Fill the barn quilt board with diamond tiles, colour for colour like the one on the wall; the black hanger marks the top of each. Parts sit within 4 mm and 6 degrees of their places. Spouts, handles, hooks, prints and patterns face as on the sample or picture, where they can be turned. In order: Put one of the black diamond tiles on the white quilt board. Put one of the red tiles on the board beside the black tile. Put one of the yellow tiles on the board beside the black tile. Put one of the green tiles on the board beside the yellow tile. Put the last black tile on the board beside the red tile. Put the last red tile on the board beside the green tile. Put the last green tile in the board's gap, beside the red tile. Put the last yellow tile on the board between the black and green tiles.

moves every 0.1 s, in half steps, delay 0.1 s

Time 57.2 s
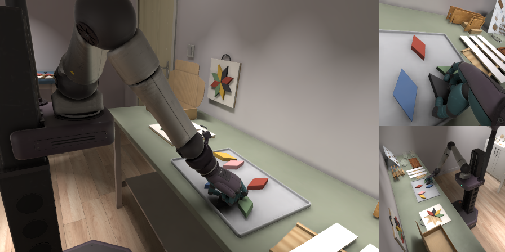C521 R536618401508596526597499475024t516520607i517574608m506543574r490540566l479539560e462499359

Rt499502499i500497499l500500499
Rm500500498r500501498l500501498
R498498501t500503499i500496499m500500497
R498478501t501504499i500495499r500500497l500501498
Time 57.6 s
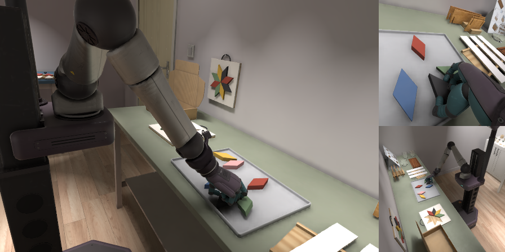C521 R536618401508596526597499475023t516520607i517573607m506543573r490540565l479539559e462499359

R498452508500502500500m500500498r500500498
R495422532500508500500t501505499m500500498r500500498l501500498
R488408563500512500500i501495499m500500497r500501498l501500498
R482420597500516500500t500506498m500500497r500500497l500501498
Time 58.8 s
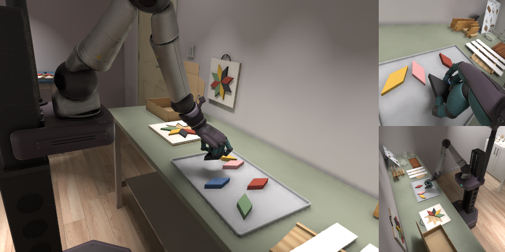C521 R530601440513596525590499456023t517521607i517572608m506544564r490542557l478542552e476481394

R472500648500518500500t501509497i502491497r499501499e559532613
R472498648500518500500t501508498i502492497r500501499e552538615
R472500648500518500500t501507498i501493497e545542617
R472498648500518500500t500505498i500494498e538544619
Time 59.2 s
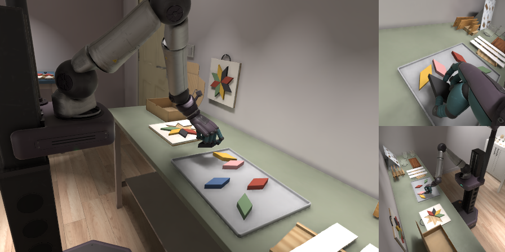C521 R526601464515596523585499447023t516521607i517572608m506545563r490542556l478542551e486485412

R472500648500518500500t500506498e531548623
R472498648500518500500t500507498i501493498e523550623
R472500648500518500500t500509498i501491497
R472498646500520500500t500507498i501492497
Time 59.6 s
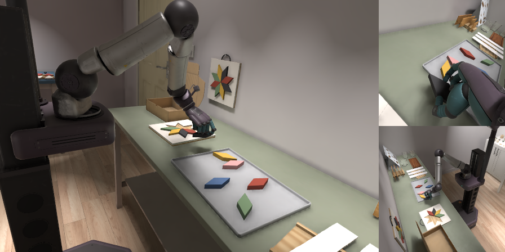C521 R522601488518596521579499439023t517521607i517572608m506545563r490543556l478542551e491492431

R474500647502520501500t500509498i501491497
R474502647502518501500t501510497
R475510645500518500500t501511497i502489496
R474524640500518500500t501512496i502488495
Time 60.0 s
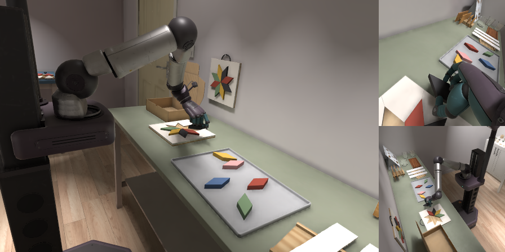C521 R518601515520596519571499430023t516521607i517572608m506545563r490543556l478542551e491501451

R475540628501518498500
R481552601501516498500
R487554567501514498500
R494540534
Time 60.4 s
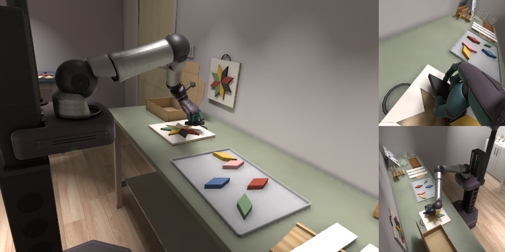C521 R514607536522596516564499423023t517521607i517572608m506545563r490543556l478542551e486514471

R496522513
Rt500509497i501492497
R498500499502500501500t500506498i501494498
hold
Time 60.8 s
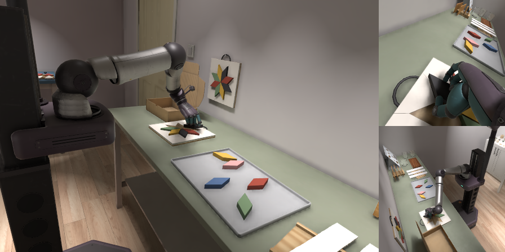C521 R513612541523596515561498421023t517521607i517572608m506545563r490543556l478542551e484520477

R501498498
R499502498500502500500
R495508494498506499500
R490514493
R484516491
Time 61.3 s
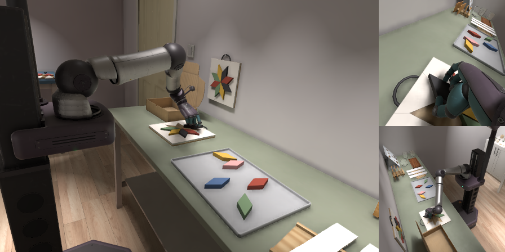C521 R513613541523596515560499420023t516521607i517572608m506545563r490543556l478542551e484520477

R484516491
R487516494
R497514497
R504512499
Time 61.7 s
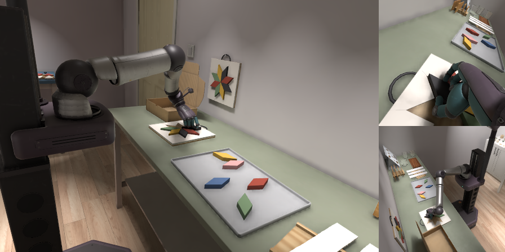C521 R511615540523596514559498419023t516521607i517572608m506545563r490543556l478542551e483522478

R509508498
R507504498
hold
hold
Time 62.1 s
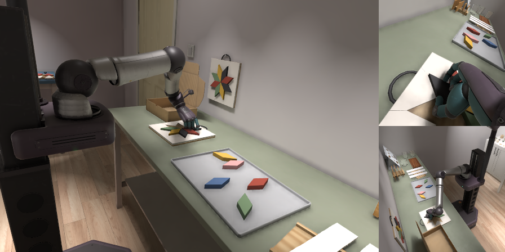C521 R512617540523596514559498419023t516521607i517572608m506545563r490543556l478542551e483523478

R501502498t501504499i501496499
R501504498t500501500i500498500
Rt500499500i500501500
R501498498t498497500i499503500
R501476496499502502500t498495501i499505500
